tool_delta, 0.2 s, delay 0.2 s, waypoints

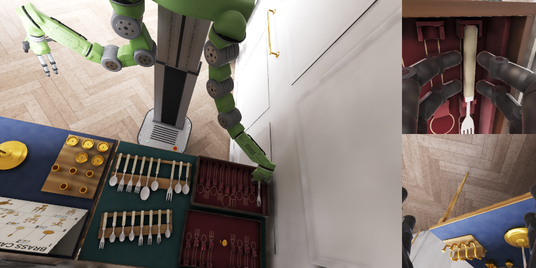R -612 838 718, -31 95 -2, 73 23 -65, 126, tips 18 -74 147, 18 74 147, -18 74 147, -18 -74 147. L 608 1057 241, 35 94 -5, 93 -35 -13, 15, tips 18 16 146, 18 -16 146, -18 -15 146, -18 16 146. Base. Camera 1100, 20 88 43, 97 -22 0

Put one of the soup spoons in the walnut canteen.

R500499501500500500500 L497446441499500501502t500501501i500499501m500499501r500501500 B500499499
